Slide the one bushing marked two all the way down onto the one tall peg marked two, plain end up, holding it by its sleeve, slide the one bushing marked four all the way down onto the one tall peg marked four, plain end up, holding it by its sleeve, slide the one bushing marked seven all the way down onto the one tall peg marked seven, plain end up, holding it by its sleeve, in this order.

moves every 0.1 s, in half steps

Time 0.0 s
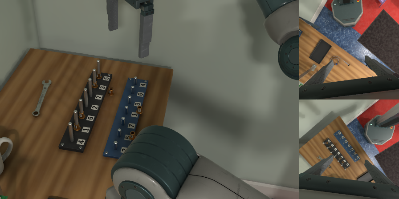C542 R495636454500600500558500419128e558572514 L507644310500600500558500419128e586596278

R504500500500500500460 L504502500
R505514493499506503460
R509538482498516505460 L504502500
R513568471499526507460
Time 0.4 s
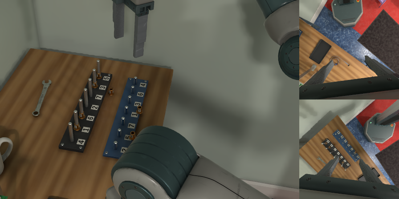C542 R496640453499600500554500416068e558572514 L507644310500600500558500419128e586596278

R515592463498536510460
R515606459497542513484
R517612458496544513500
R517614458496544513500 L504500500
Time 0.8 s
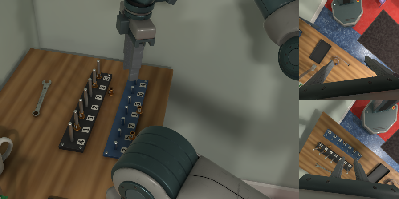C542 R498658446492600500531503405036e555574514 L507644310500600500558500419128e586596278

R516614461496544513500
R515614463496546513500
R513616464496546513500
R513614469496544513500
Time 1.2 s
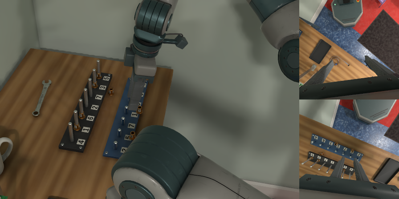C542 R500678440484599502505502400036e547577510 L507644310500600500558500419128e586596278

R512612474496544513500
R509596482496536511500
R506576490497524508500
R503548496498512505500
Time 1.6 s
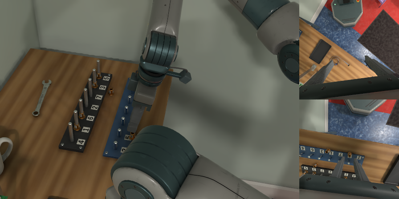C542 R501694437479598504485501401036e536589508 L507644310500600500558500419128e586596278

hold
hold
hold
hold
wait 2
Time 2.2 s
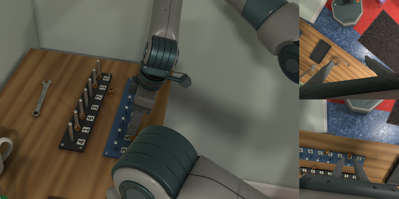C542 R500695437478598504484500401036e535592508 L507644310500600500558500419128e586596278

R504500500
R506500499
hold
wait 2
R504520500500502500500
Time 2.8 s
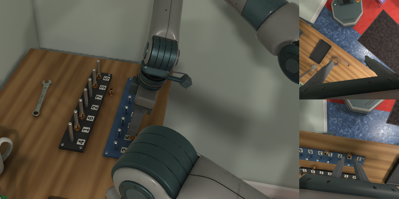C542 R501695437478598504484500401036e535592508 L507644310500600500558500419128e586596278

R507538501
R505548502
R504544500
R503530501
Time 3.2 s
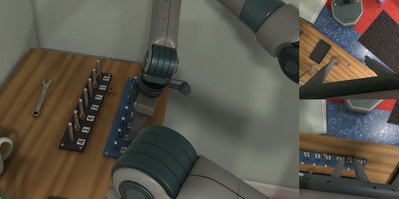C542 R501702437479598504483500401036e533598508 L507644310500600500558500419128e586596278

R504518500
hold
hold
hold
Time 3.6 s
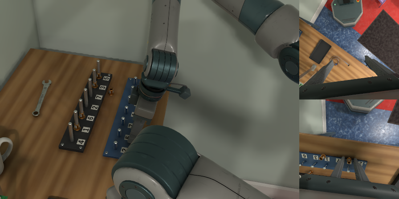C542 R501704437479598504483500401036e532600509 L507644310500600500558500419128e586596278

R503500501500500500464
hold
hold
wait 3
R503496501
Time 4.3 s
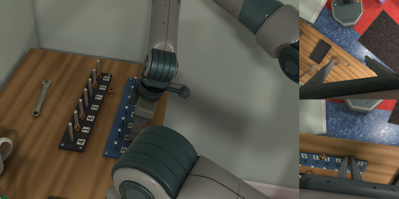C542 R501704437479598504483500401013e532600509 L507644310500600500558500419128e586596278

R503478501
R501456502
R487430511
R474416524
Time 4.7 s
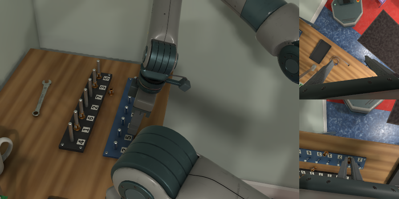C542 R500696438478598504483500401013e535594509 L507644310500600500558500419128e586596278

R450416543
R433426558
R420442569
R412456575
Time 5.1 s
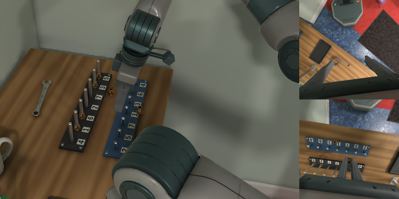C542 R488684447479598503483500401013e544582510 L507644310500600500558500419128e586596278

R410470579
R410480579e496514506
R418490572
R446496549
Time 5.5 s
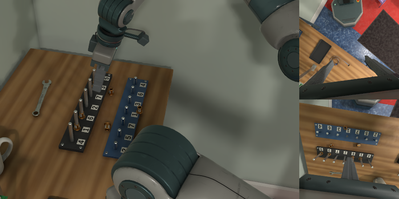C542 R472681460479598503483500401000e546581512 L507644310500600500558500419128e586596278

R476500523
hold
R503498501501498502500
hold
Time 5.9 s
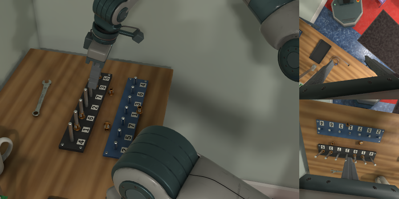C542 R470681462479598503484500401000e546582512 L507644310500600500558500419128e586596278

hold
hold
R508502494505488493521
R513502489513476485500
R516504483519468479500
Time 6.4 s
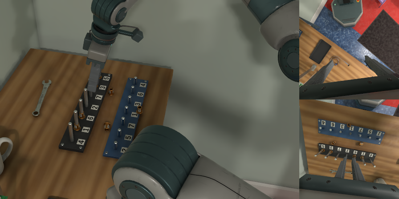C542 R471681461482598505490503401021e544583511 L507644310500600500558500419128e586596278

R516504483521466479500
R516504483521466479500
R516504483521464479500
R518504482519464479500 L506500499
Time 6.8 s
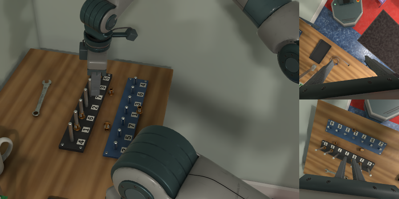C542 R473682459493599515511516402021e536584505 L507644310500600500558500419128e586596278

R517504480519464479500
R518506482519466479500
R515506481521466479500
R516508483520466477500 L504502500
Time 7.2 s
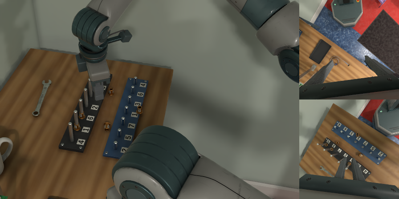C542 R475683456501597526534524409021e528581495 L507644310500600500558500419128e586596278

R515508481518464478500
R516508483518464478500
R514508484519464479500
R514508484521466479500
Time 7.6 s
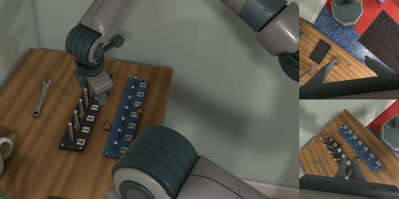C542 R477684453507592538556528422021e522577483 L507644310500600500558500419128e586596278

R514510484521466479500
R514512484520466477500
R514514484518466478500
R513514487519464479500
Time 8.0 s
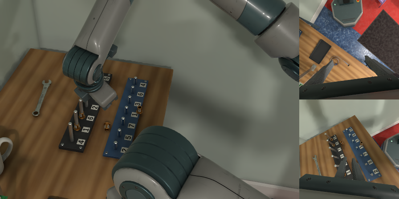C542 R479686450510586551574528439021e515576470 L507644310500600500558500419128e586596278

R513514487519464479500
R512514487519464479500
R510516488519466479500
R509518491521466479500
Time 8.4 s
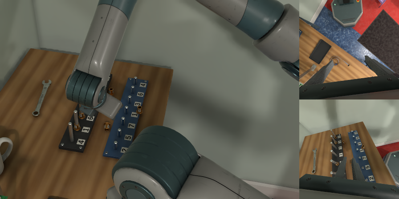C542 R481688448508578562588523459021e511577459 L507644310500600500558500419128e586596278

R510520493521466479500e468538440
R510520493520466477500e469548455
R508520494518464478500e471550459
R507522496518464478500e471552465
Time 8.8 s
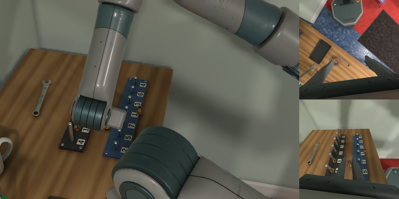C542 R482692447504569572597514481021e506582450 L507644310500600500558500419128e586596278

R505522497519464479500e473554469
R504522498519466479500e476552465
R504522498518470482500
R504524498512480487500
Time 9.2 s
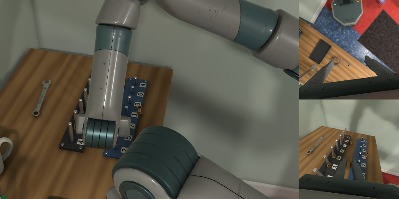C542 R482696446496560580600503502021e503589444 L507644310500600500558500419128e586596278

R504526500
R503520501502496499500
R503512501
hold
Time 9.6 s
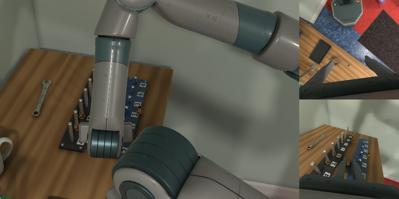C542 R482699446494558581600500507021e501592441 L507644310500600500558500419128e586596278

R504500498500500500500
hold
R502502499
R502510499
R502520499
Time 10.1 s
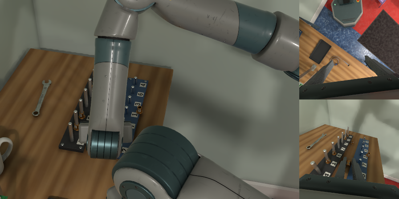C542 R482700446494558581600500507021e501592441 L507644310500600500558500419128e586596278

R500524500
R497520499
R493512499
R490506498
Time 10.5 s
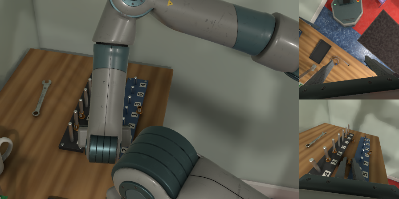C542 R481703446494558581600500507021e500595439 L507644310500600500558500419128e586596278

R488502499
R487502497
R490504498
R495508498
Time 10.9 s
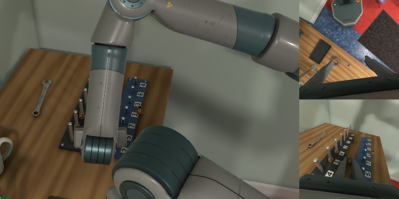C542 R478704446494558581600500507021e500595439 L507644310500600500558500419128e586596278

R499510498e496512487
R502510499e496508479
R502508499e497506481
hold
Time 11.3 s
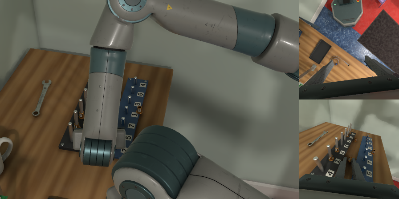C542 R478705446494558581600500507021e500596436 L507644310500600500558500419128e586596278

hold
hold
R504500500498514501500e497506481
R505502502498528501500e498502461
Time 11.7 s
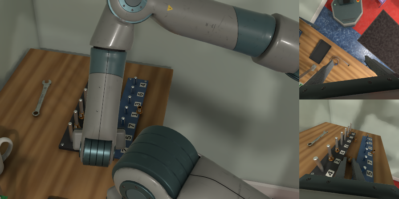C542 R478705446495558581600500506021e500595436 L507644310500600500558500419128e586596278

R506502504498538501500e499502449
R507500505498538501500e499504458
R508500507498530501500e497512477
R508500507498520501500e496514491
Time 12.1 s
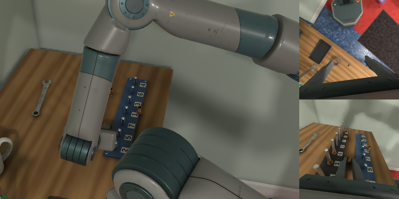C542 R479705446513559580599500484021e501593429 L507644310500600500558500419128e586596278

hold
hold
hold
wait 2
R504500500
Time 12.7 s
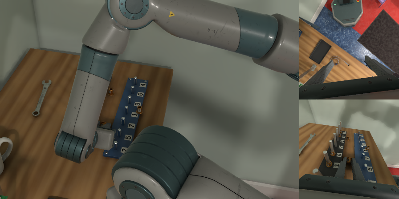C542 R479705447516559579598500480021e501593429 L507644310500600500558500419128e586596278

R504500500500500500479
hold
hold
hold
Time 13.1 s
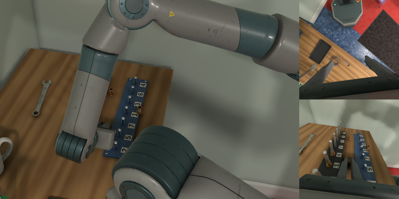C542 R479705447516559579598500480013e501593429 L507644310500600500558500419128e586596278

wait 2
R502498499
R501486497501502502500e496516513
R501472497497504504500e498508537
R503464496488508513500e504494572
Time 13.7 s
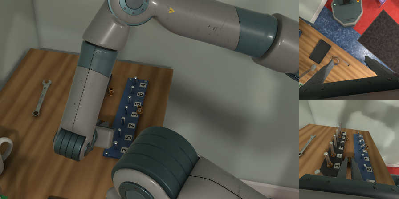C542 R479703446516560578598501479013e501593432 L507644310500600500558500419128e586596278

R503464496479512520500e510486596
R501468488472516525500e517478597
R499472480471518528500e519478582
R497478472471520528500
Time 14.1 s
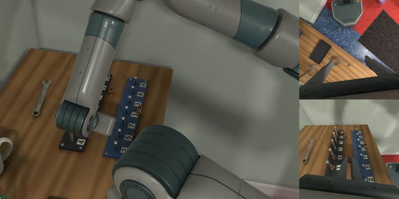C542 R478697444513574566594511469013e504587449 L507644310500600500558500419128e586596278

R496484466470520529500
R496490466470520529500
R496494466470518529500
R496496466470518529500
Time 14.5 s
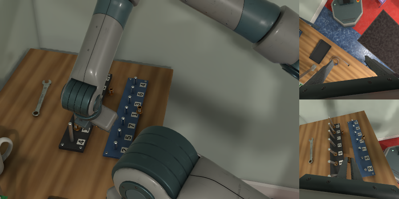C542 R477696439506586551587520456013e508583460 L507644310500600500558500419128e586596278

R496498464470518529500
R496498464470518529500
R496500464470518529500
R496500464470518529500
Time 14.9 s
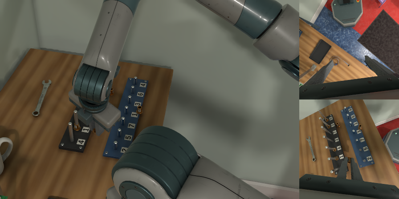C542 R476695432495594534578525442013e512582470 L507644310500600500558500419128e586596278

R496500464470518529500
R496500464468518529500
R497500463468518529500
R497500463467518528500
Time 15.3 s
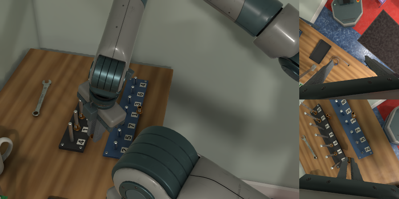C542 R475695426481597517566526430013e516584480 L507644310500600500558500419128e586596278

R496500462469518527500
R495500462470518529500
R496502464470518529500
R496504464470518529500
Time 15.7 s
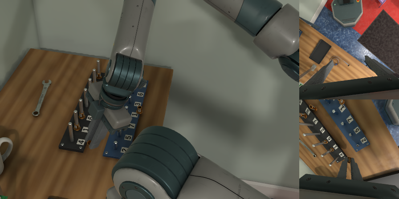C542 R473696420467594503554522419013e519589488 L507644310500600500558500419128e586596278

R496504464470518529500
R496508464470518529500e499550525
R498512465468518529500e497552517
R498518470468518529500e496558518
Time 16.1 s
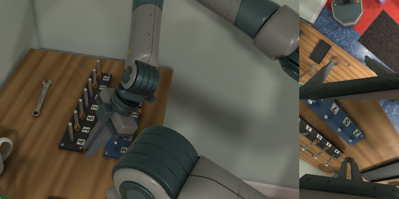C542 R472697414451586491541514410013e520596493 L507644310500600500558500419128e586596278

R499522471468516529500e494566514
R498526479470518529500
R500532487471516528500e489560501
R503532492476514523500e486538494
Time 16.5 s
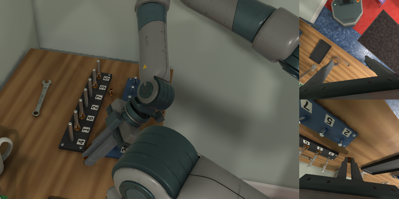C542 R471702411436575483530504405013e518607495 L507644310500600500558500419128e586596278

R504532496482508518500e483518484
R505524497e482502473
R504516498e486496476
R502506499e491492482
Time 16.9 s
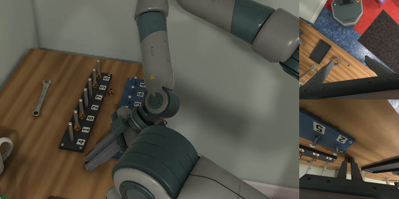C542 R471705410431569480528500404013e516609493 L507644310500600500558500419128e586596278

Re495496489
hold
hold
hold
R503504501500502500523
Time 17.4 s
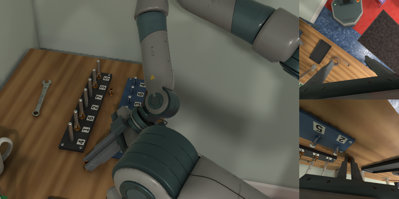C542 R471705410431569480528500404013e516608492 L507644310500600500558500419128e586596278

hold
hold
R501502502502500499500
R501502502501500497500
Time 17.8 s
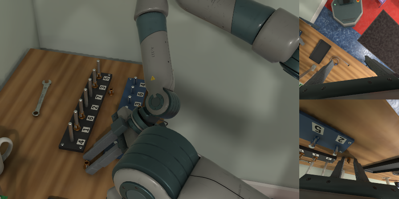C542 R472706410431569480527499404036e516608491 L507644310500600500558500419128e586596278

R501502502502502490500
R501502502503508483500
R501502502505512473500
R503500501507516465500
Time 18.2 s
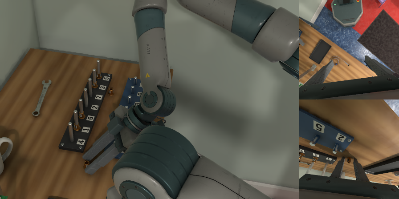C542 R471706410436575483524498403036e515604490 L507644310500600500558500419128e586596278

R503500501507518461500
R504500500506518459500
R504500498506518459500
R502500499506518459500
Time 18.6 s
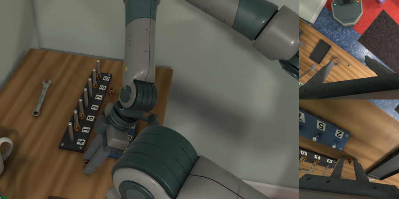C542 R471706411455589493513498401036e513592481 L507644310500600500558500419128e586596278

R501500497505518462500
R501502497505516464500
R503502496505512473500
R505502497503508483500
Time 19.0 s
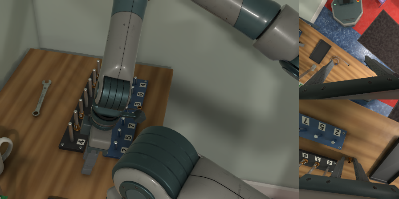C542 R471707411475597499503500400036e512585472 L507644310500600500558500419128e586596278

R505500497
hold
R504500500499500498500
hold
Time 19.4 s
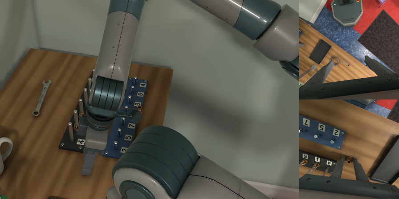C542 R471707410479598500501500400036e511585470 L507644310500600500558500419128e586596278

hold
hold
R503500501500500500464
hold
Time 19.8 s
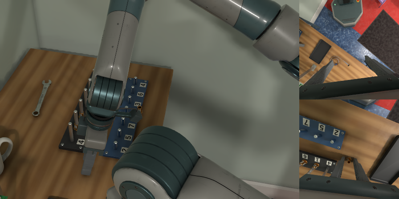C542 R471707410479598500501500400025e511585471 L507644310500600500558500419128e586596278

hold
hold
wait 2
R504496500
R504480500
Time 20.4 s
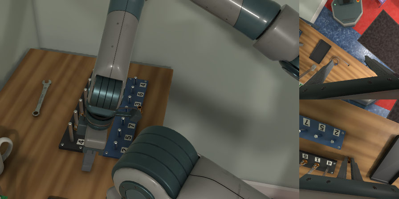C542 R471706410479598500501500400013e511585471 L507644310500600500558500419128e586596278

R504458504501502502500
R501432520501504502500
R500418540501506502500
R495416567500508500500
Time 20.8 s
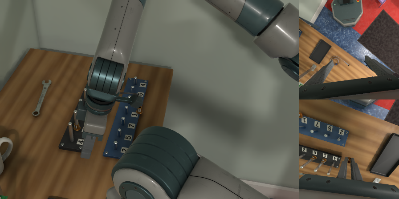C542 R470695414478598500499500400013e516581477 L507644310500600500558500419128e586596278

R493426589502510499500
R490438606502510499500
R490450614502510499500
R490460619503510501500
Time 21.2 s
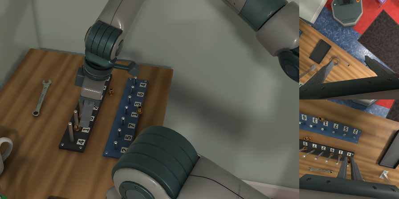C542 R468684432479598500494499400013e527583495 L507644310500600500558500419128e586596278

R491470621503510501500
R490478623503510501500e552536568
R488484624503510501500e550522556
R491492621503510501500
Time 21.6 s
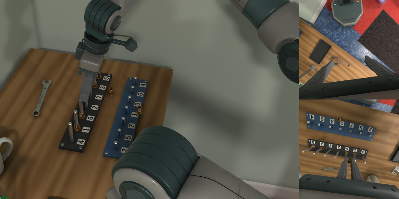C542 R466681453478598501488499401013e538589509 L507644310500600500558500419128e586596278

R490500610504510500500
R495512583
R497520553
R501522524501502502500
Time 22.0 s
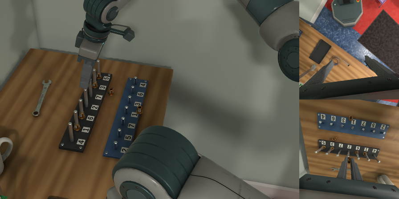C542 R464683466479598503485500401013e544588513 L507644310500600500558500419128e586596278

R503516510
hold
hold
hold
R503506501
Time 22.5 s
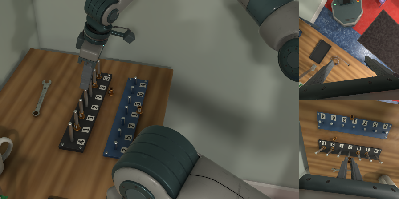C542 R464684466478598503484500401013e544588514 L507644310500600500558500419128e586596278

R503510501
R504514500
R504512500
R504516500
